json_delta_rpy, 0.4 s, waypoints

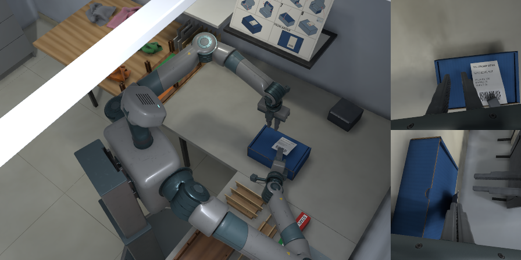R 579 -158 121, 74 60 -29, 30 10 95, 0. L 627 -54 155, 12 4 -99, 34 -94 0, 24. Base. Camera -160 -777 1598, 28 52 -81, 81 -57 -8

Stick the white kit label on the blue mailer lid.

{"right": {"position": {"x": -4.5, "y": -2.2, "z": -23.6}, "rotation": {"roll": 0.0, "pitch": 0.0, "yaw": -0.1}, "grip": 0.02}, "left": {"position": {"x": 25.5, "y": -67.0, "z": -36.3}, "rotation": {"roll": -2.4, "pitch": 6.1, "yaw": -1.5}}, "base": {"forward": 0.0, "left": -0.1, "turn_left": 0.0}}
